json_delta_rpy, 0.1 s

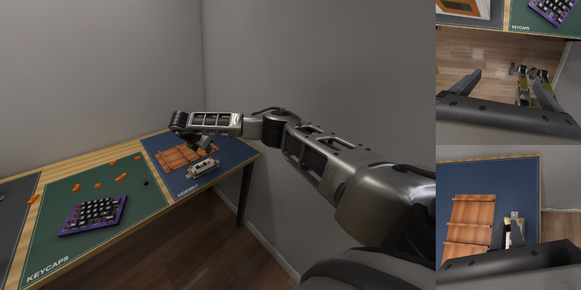R 581 -245 921, 23 -52 -82, -92 -40 0, 12. L 295 312 1081, 0 0 -100, 0 -100 0, 110. Base. Head -29 36. Camera 115 -42 1301, 72 -39 -58, -48 -88 0

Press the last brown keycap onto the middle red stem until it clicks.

{"right": {"grip": 0.09}, "base": {"forward": 0.9, "left": 0.0, "turn_left": 0.1}}
